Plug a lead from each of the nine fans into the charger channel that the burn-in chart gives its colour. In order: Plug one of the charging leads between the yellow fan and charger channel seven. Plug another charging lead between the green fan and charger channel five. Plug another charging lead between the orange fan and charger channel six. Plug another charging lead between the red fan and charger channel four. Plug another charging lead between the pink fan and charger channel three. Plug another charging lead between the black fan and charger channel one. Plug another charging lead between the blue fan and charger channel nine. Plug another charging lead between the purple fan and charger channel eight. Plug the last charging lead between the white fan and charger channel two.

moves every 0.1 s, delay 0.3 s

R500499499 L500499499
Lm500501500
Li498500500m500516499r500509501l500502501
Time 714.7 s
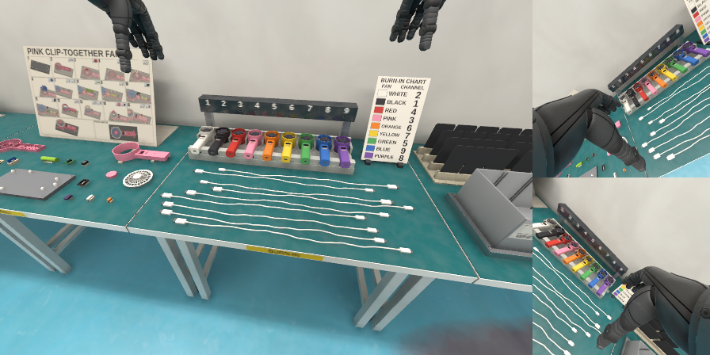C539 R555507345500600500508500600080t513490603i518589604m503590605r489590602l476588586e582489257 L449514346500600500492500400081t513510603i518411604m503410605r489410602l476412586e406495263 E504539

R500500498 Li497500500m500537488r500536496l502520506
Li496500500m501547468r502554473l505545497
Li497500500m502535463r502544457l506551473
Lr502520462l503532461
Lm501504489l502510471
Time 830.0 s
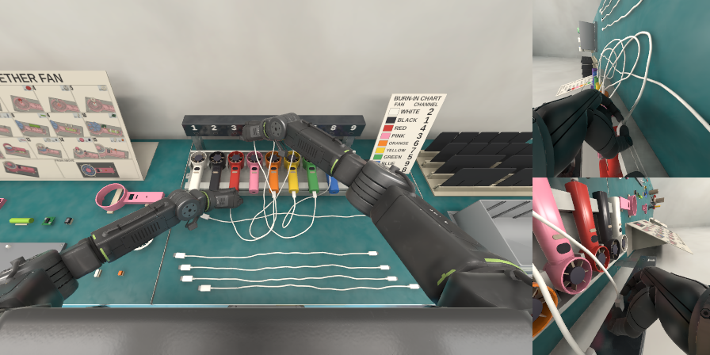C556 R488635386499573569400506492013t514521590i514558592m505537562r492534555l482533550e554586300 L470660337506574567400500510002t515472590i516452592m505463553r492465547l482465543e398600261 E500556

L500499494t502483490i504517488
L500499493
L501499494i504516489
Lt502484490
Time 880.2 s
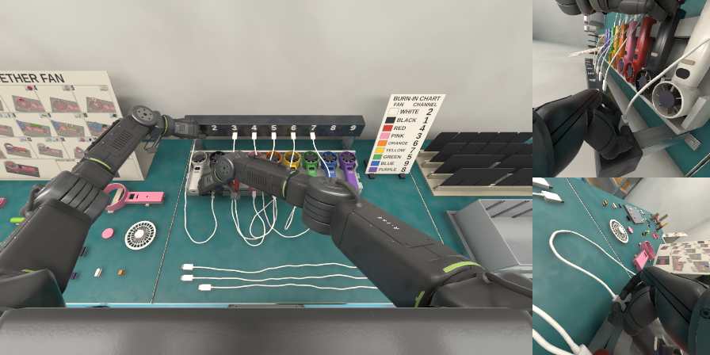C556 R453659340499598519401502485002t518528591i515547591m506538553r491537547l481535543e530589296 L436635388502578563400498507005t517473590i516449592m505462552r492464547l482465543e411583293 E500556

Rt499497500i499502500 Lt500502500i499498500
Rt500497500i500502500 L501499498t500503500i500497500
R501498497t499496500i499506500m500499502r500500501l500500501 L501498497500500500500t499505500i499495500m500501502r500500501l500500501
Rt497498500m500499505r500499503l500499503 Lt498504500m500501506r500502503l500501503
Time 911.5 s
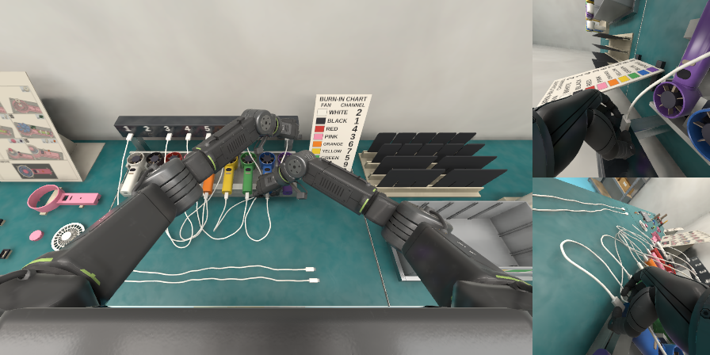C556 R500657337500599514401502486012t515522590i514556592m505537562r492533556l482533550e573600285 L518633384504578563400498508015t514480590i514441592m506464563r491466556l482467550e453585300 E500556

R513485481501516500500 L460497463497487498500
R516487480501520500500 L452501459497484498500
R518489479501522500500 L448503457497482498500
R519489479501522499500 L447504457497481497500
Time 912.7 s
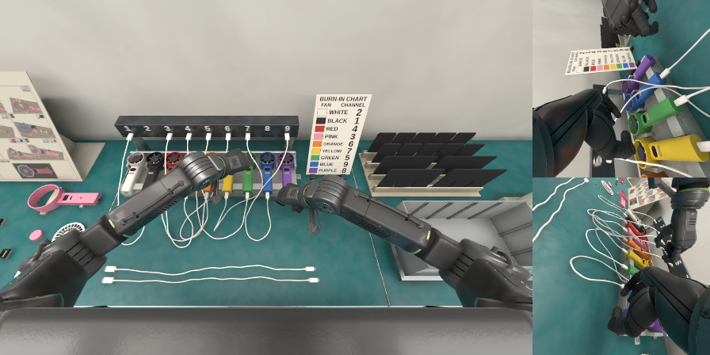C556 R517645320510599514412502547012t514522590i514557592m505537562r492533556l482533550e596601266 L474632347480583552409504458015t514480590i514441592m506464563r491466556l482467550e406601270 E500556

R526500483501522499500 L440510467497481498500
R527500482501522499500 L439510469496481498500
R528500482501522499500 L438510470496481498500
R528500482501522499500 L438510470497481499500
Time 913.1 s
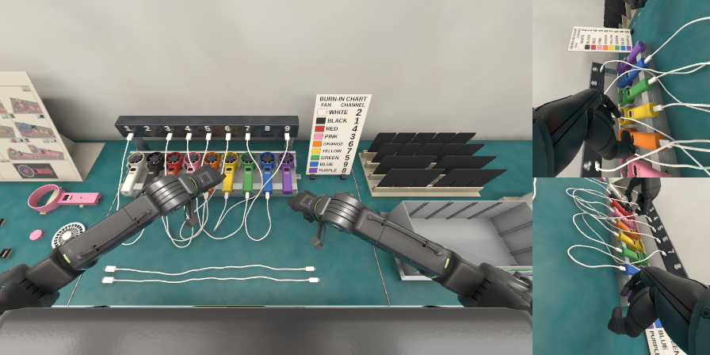C556 R527644314514598512429502570012t514522590i514557592m505537562r492533556l482533550e601602255 L454634334472586543421504439015t514480590i514441592m506464563r491466556l482467550e393598254 E500556

R528500482501522499500 L439510470497481499500
R526500483501521499500 L442510472497482499500
R521500486501517499500 L453508478497486499500
R515500490501512499500 L467506484498490499500
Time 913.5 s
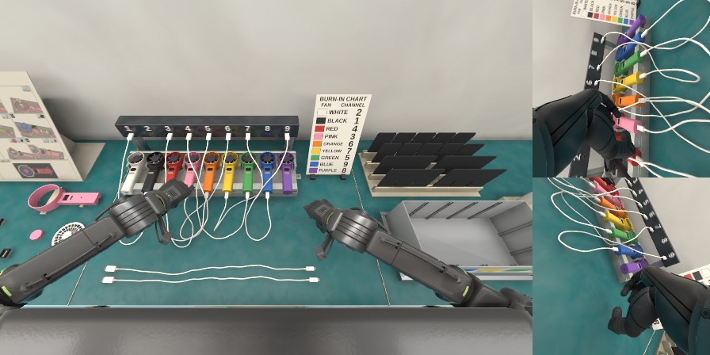C556 R535644309517598509447501585012t514522590i514557592m505537562r492533556l482533550e605601245 L435637324467588534435504424015t514480590i514441592m506464563r491466556l482467550e382588240 E500556

L481503491
R504501497500503499500
hold
hold
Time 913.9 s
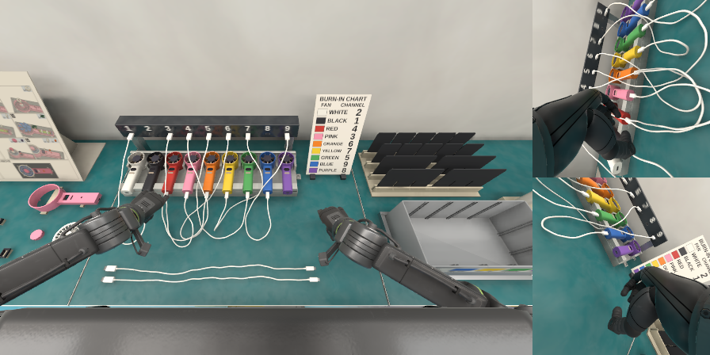C556 R544644304519598507468500595012t514522590i514557592m505537562r492533556l482533550e607600238 L417641316464590524450503414015t514480590i514441592m506464563r491466556l482467550e376576232 E500556

hold
R500499499 B500501500
B500509500
B501522500
B502530500
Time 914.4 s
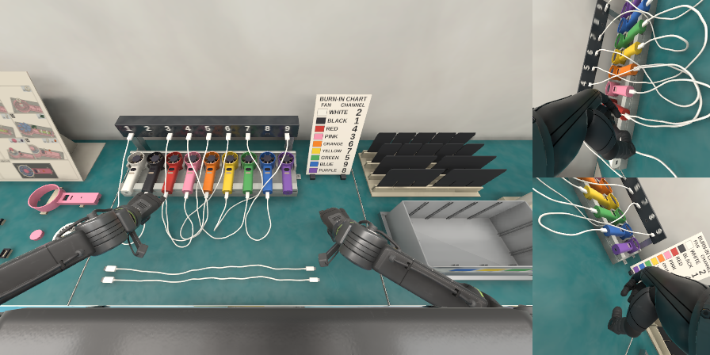C556 R544645303520598506469500595012t514522590i514557592m505537562r492533556l482533550e606601237 L416641315463590523451502413015t514480590i514441592m506464563r491466556l482467550e375574231 E500556

B502528500
B501516500
hold
hold
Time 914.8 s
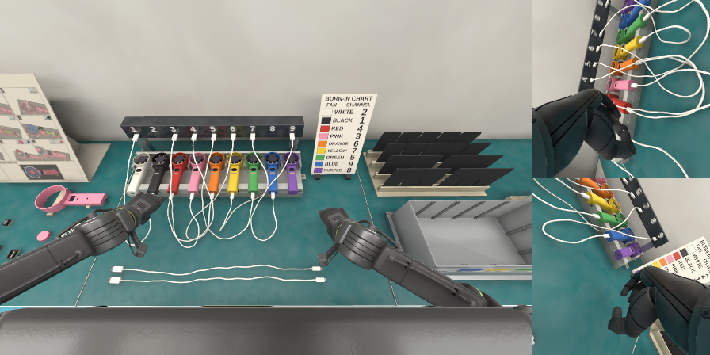C556 R543645304520598506469500595012t514522590i514557592m505537562r492533556l482533550e605601238 L415640315462590523451502413015t514480590i514441592m506464563r491466556l482467550e373574232 E500556

hold
hold
hold
hold
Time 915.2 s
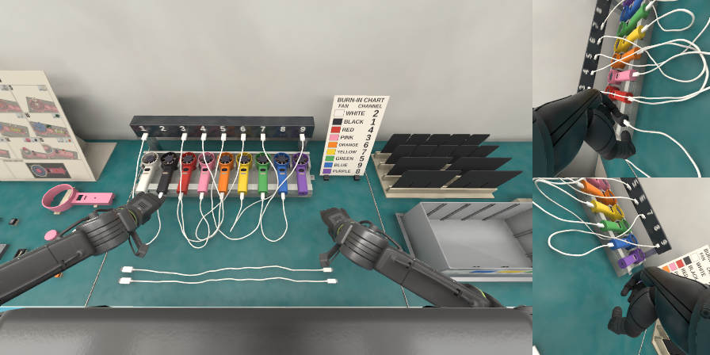C556 R545644303520598506469500595012t514522590i514557592m505537562r492533556l482533550e609600237 L417641315463590523451503413015t514480590i514441592m506464563r491466556l482467550e377574231 E500556

hold
hold
hold
Le505510492
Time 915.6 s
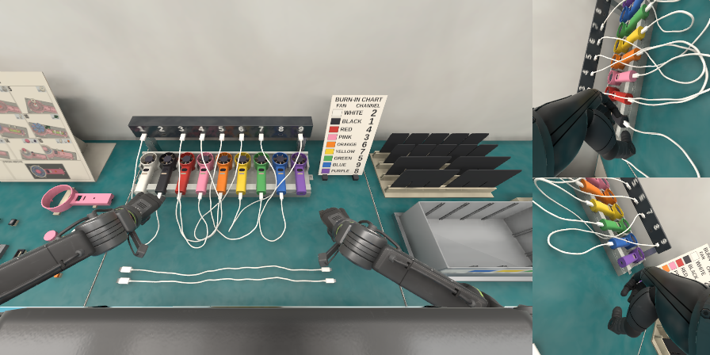C556 R544644303520598506469500595012t514522590i514557592m505537562r492533556l482533550e607601237 L416641315463590523451502413015t514480590i514441592m506464563r491466556l482467550e376574231 E500556

Le512523482
Le519535474
Le526541471
Le532544471
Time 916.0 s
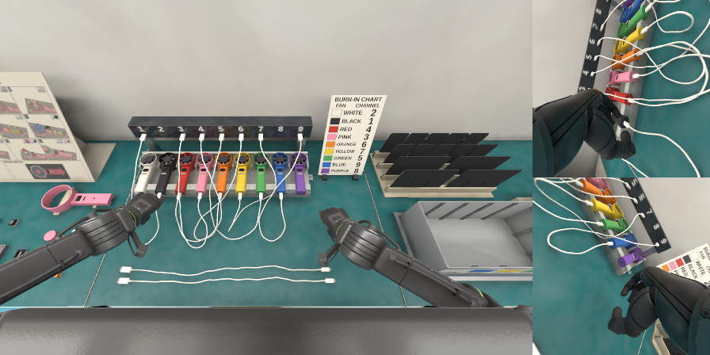C556 R544644303520598506469500595012t514522590i514557592m505537562r492533556l482533550e606601237 L415641315463590523451502413015t514480590i514441592m506464563r491466556l482467550e375575231 E500556

Le537544473
Le541543477
Le532531485
hold
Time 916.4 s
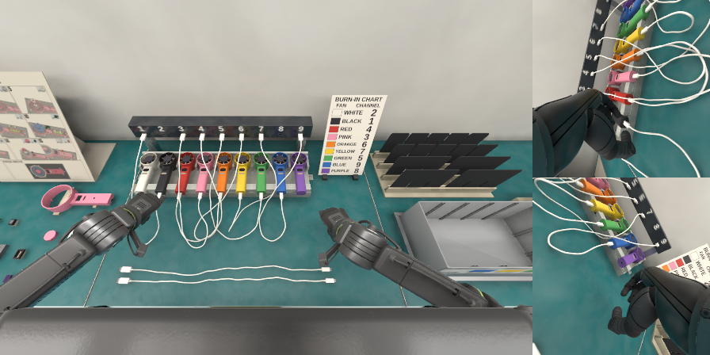C556 R544644303520598506469500595012t514522590i514557592m505537562r492533556l482533550e606601237 L416641315463590523451502413015t514480590i514441592m506464563r491466556l482467550e383588221 E500556

hold
hold
R500501495500501500500 L497501494500498501500
R501503490500502500500 L493504486501496503500
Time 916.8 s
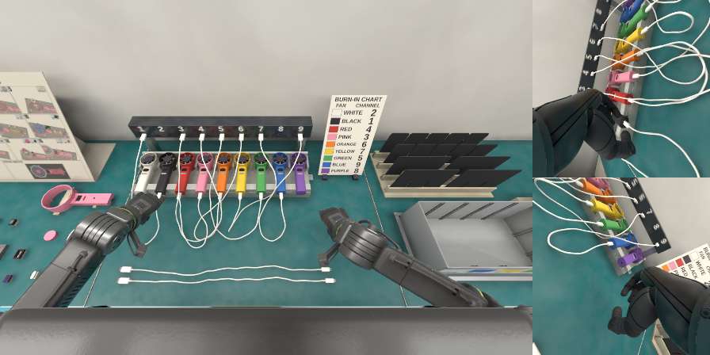C556 R544644303520598506469500595012t514522590i514557592m505537562r492533556l482533550e606601238 L415641315463590523451502413015t514480590i514441592m506464563r491466556l482467550e394599215 E500556

R502507480500504500500 L486508473501492505500
R502510472500506500500 L481512463502489507500
R503513464500508500500 L476515455502487508500
R503515460500510500500 L473517451502486509500
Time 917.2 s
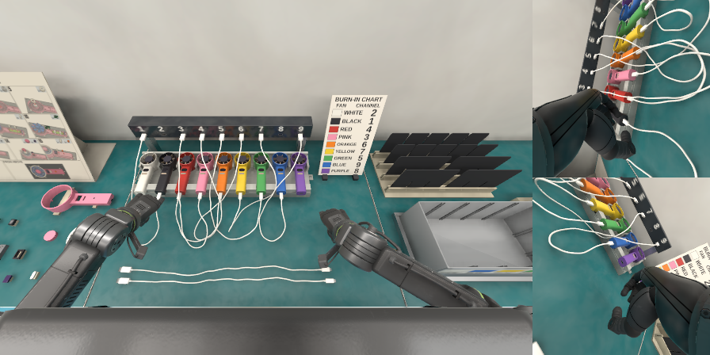C556 R544645302520598506470500595012t514522590i514557592m505537562r492533556l482533550e606601236 L414641313461589523453502412015t514480590i514441592m506464563r491466556l482467550e395599213 E500556

R503518460500510500500 L472517449502485510500
R502520464500510500500e489502461 L473518450501485510500
R502522472500509500500e482505460 L475521456501485510500
R502524481500509500500e478508463 L477524464501485510500
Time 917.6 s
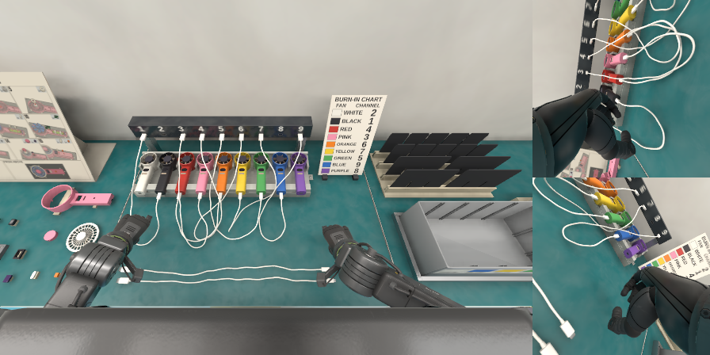C556 R545649291520598504479500598012t514522590i514557592m505537562r492533556l482533550e606600228 L406646299451585519465501406015t514480590i514441592m506464563r491466556l482467550e404598198 E500556

R501525490500508500500 L482528476502486509500
R501524496500507499500 L487530487501488508500
R501519499500505499500 L493527495501491506500e530517508
R500513500500504500500 L496520499500494504500
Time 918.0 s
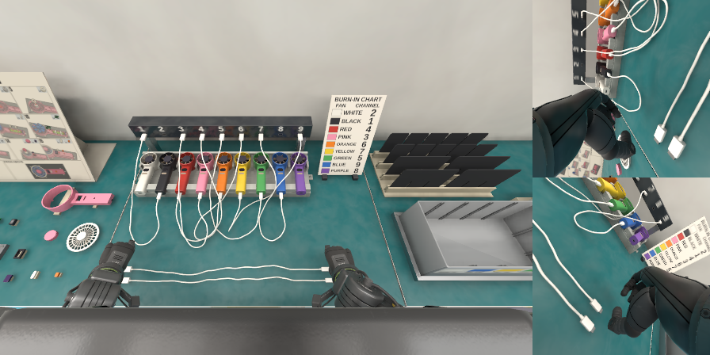C556 R546657281520598502491500600012t514522590i514557592m505537562r492533556l482533550e601602215 L396653283439579510483500401015t514480590i514441592m506464563r491466556l482467550e420598185 E500556

L498511500
hold
hold
hold
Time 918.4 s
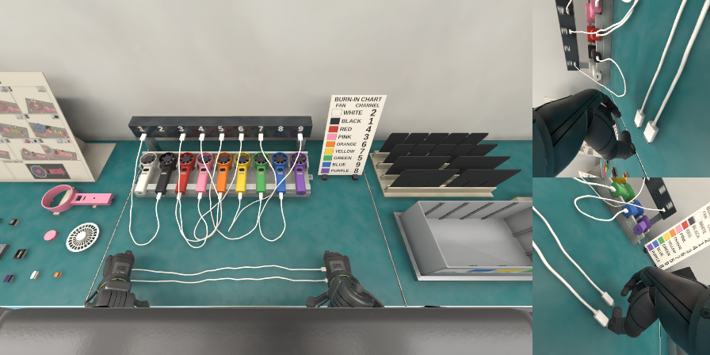C556 R546664279521598500498500600012t514522590i514557592m505537562r492533556l482533550e596604211 L392662279432574504495500400015t514480590i514441592m506464563r491466556l482467550e432604186 E500556

hold
hold
R500500501 L500500502
R500500502 L500501502
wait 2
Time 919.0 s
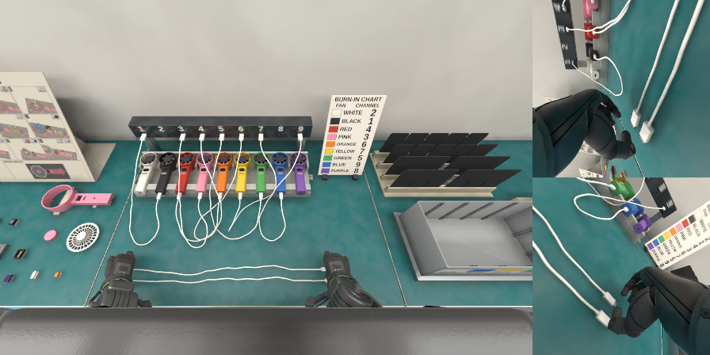C556 R546665279521598500499500600012t514522590i514557592m505537562r492533556l482533550e596604211 L392663279432573503496500400015t514480590i514441592m506464563r491466556l482467550e433604187 E500556

hold
hold
R505502503 L495501504e489499503
R510504507500501500500 L490502508e479499507
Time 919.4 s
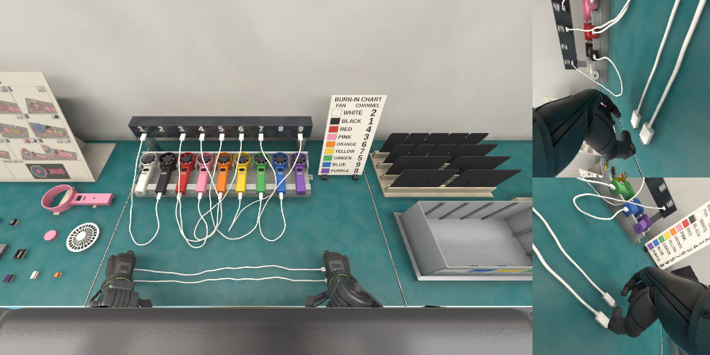C556 R546665280521598500499500600012t514522590i514557592m505537562r492533556l482533550e596604211 L392664280432573503496500400015t514480590i514441592m506464563r491466556l482467550e433605187 E500556

R516507511 L483504513e474501512
R517510512500501500500 L479507515e477504515
R514512509 L482510513e485506514
R508513505 L488512508e493506511
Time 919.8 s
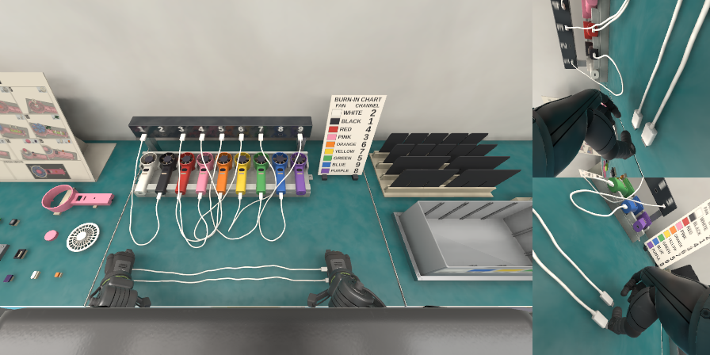C556 R548666281521598500499500600012t514522590i514557592m505537562r492533556l482533550e597604212 L390664282432573503496500400015t514480590i514441592m506464563r491466556l482467550e430605188 E500556

R504510499 L494511503e499504506
R501507496 L498508498e502502502
R500503492 L500505494e504500497
R499501491 L500502491e504497494
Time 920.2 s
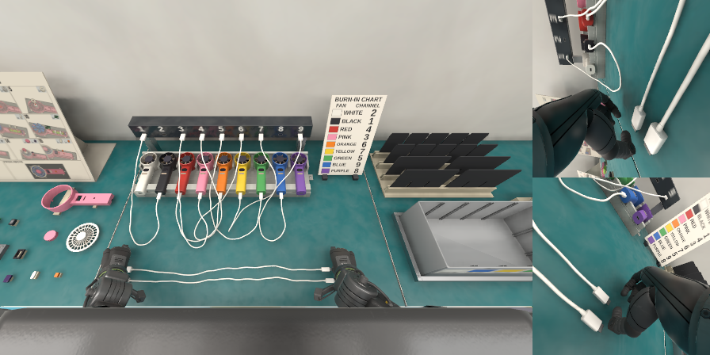C556 R553670284521598500500500600012t514522590i514557592m505537562r492533556l482533550e599603214 L384668285432573503496500400015t514480590i514441592m506464563r491466556l482467550e424606193 E500556

R496501492 L501500490e504496493
R491501495 L503500491e505496493
R486501498i500499500 L508500494e508499494
R483501499 L512500497e510501496
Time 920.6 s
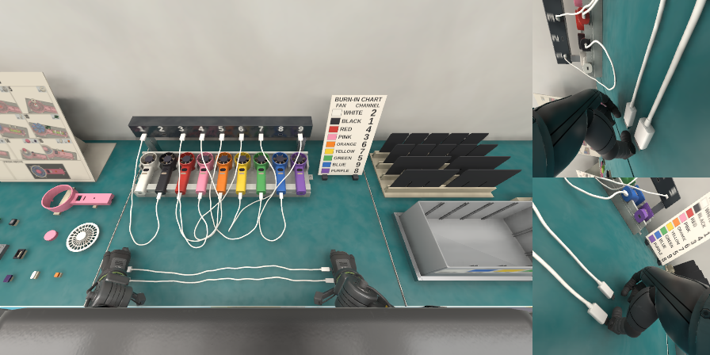C556 R553671282521598500500500600012t514522590i514557592m505537562r492533556l482533550e599603212 L384670284432573503496500400015t514480590i514441592m506464563r491466556l482467550e425607193 E500556

R483501500 L516500499e508500497
R484501501 L518500500e504499497
R489502501 L519500500e502499497
R494502501i500501501 L517501500e501499498
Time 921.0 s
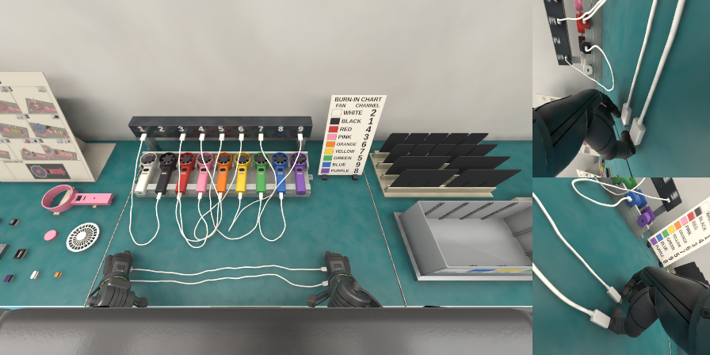C556 R548671281521598500500500600011t514522590i514556591m505537562r492533556l482533550e596605212 L387670282432573503496500400015t514480590i514441592m506464563r491466556l482467550e427606191 E500556

R497502501 L512501500e499499499
L507502501e497499501
Ri499502501 Le496500501
Lt500500501
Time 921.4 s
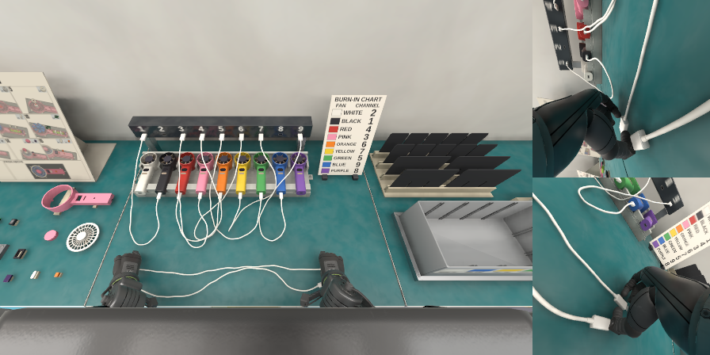C556 R544671281521598500500500600011t514522590i515555591m505537562r492533556l482533550e592607212 L393670282432573503496500400015t514480590i514441592m506464563r491466556l482467550e428606190 E500556

Rt502500501i499503502 Lt501500501
Lt502500501
hold
Ri499503502
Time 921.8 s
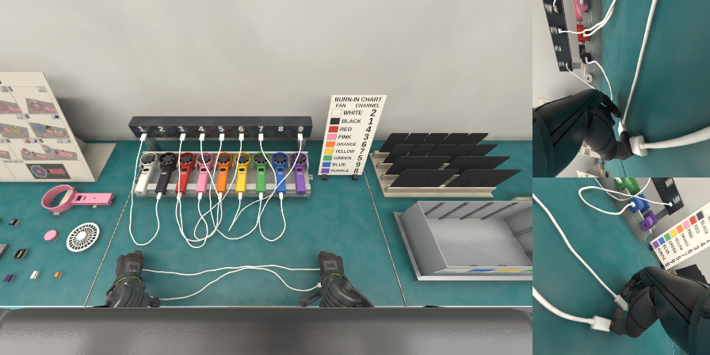C556 R544671281521598500500500600011t513522590i515555591m505537562r492533556l482533550e592608212 L394670282432573503496500400015t513480590i514442592m506464563r491466556l482467550e427606190 E500556

Rt502500500 Lt503500500
Rt502502500i500500502 Lt502497500i500502500
Rt501505500i500496501 Lt502495500i501505500
hold
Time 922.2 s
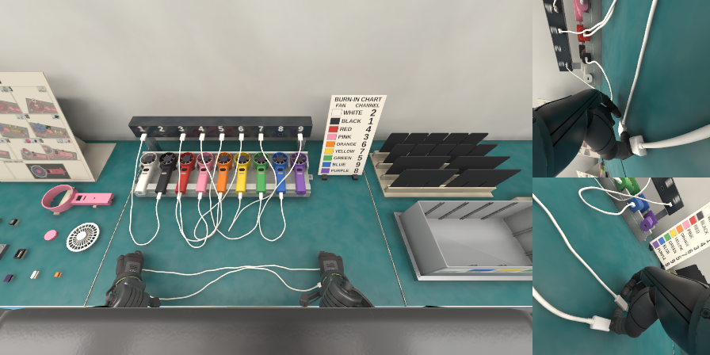C556 R544671281520598500500500600011t513523590i514555591m505537562r492533556l482533550e592608212 L394670282432573503496500400015t513480591i514441592m506464563r491466556l482467550e427605190 E500556

R500503500i500495500 Li501505500
Ri500496501 Li500505500
Ri500496501 Lt501498499i500505500
Rt500497500i500496501 Lt501498499i501505500
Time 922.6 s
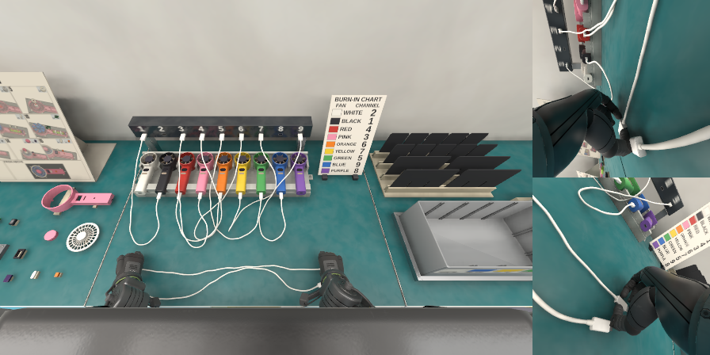C556 R544671281520598500500500600006t514526591i515553591m505537562r492533556l482533550e592608212 L394670282432573503496500400010t513476591i515445592m506464563r491466556l482467550e427605190 E500556

Rt500499500i500499500r500500499 Lt501501499i500501499
Rt501502499i501498499m500500497r500500498l500500498 Lt501499499i501503498m500500498r500500499l501500499
Ri500499499r500500497 Lt501497499i501504498m500500497r500500497l501500498
Rt501504499i500497500l501500498
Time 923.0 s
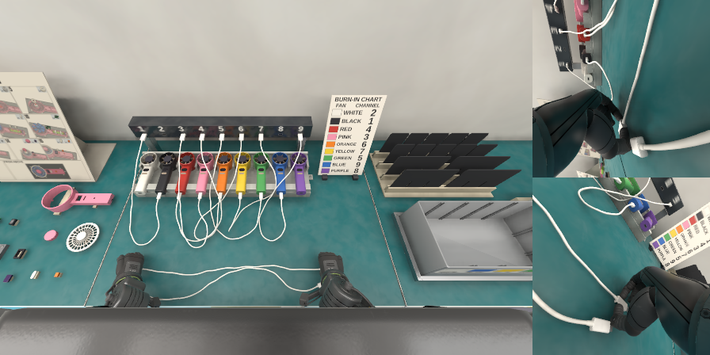C556 R544671281520598500500500600004t514526590i515549591m506537562r492533556l482533550e592608212 L394670282432573503496500400006t514475591i515449592m506464563r491466556l482467550e427605190 E500556

Rm500500497r500500497l501500498 Lt501496499m500500497l500500498
Li500504499m500500497r500500498l500500498
Lr500500498
Rt501504499m500500497r500500498l500500498 Lm500500497r500500498l500500498
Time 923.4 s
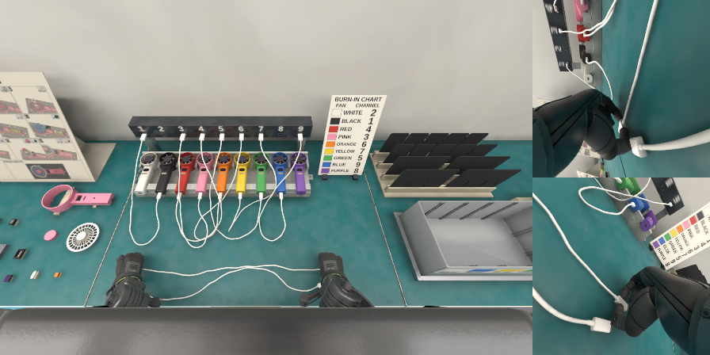C556 R544671281520598500500500600003t514528590i515549590m506537559r492533553l482533548e592608212 L394670282432573503496500400006t514475590i515450591m506464560r491466553l482467548e427605190 E500556

hold
Lm500500498r500499498l500499498
R500501499t501507497i501494498r500501499l500501499 L500500500t501493497i501508497m500499499
R500500499t502512494i502489494 L500498500t502487494i503512493
